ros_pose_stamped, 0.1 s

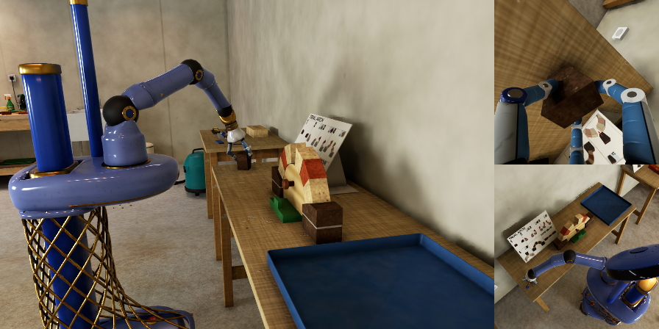R 543 460 68, 35 9 -93, 93 3 36, 59, tips 0 -40 146, 30 18 145, -32 19 146. Base. Camera 253 -1242 453, 17 96 -24, 98 -18 -3
pose: {position: {x: 0.5425, y: 0.4602, z: 0.0683}, orientation: {x: 0.679, y: 0.710, z: 0.159, w: 0.096}}
gripper: {position: 0.0590}
thumb: {thumb_x: 0.0000, thumb_y: -0.0400, thumb_z: 0.1460}
index: {index_x: 0.0303, index_y: 0.0179, index_z: 0.1453}
middle: {middle_x: -0.0319, middle_y: 0.0192, middle_z: 0.1459}
base: {forward: 0.0000, left: 0.0000, turn_left: 0.000}

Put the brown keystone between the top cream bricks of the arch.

pose: {position: {x: 0.5429, y: 0.4590, z: 0.0769}, orientation: {x: 0.678, y: 0.710, z: 0.161, w: 0.098}}
gripper: {position: 0.0418}
thumb: {thumb_x: 0.0000, thumb_y: -0.0160, thumb_z: 0.1384}
index: {index_x: 0.0077, index_y: 0.0032, index_z: 0.1354}
middle: {middle_x: -0.0069, middle_y: 0.0015, middle_z: 0.1340}
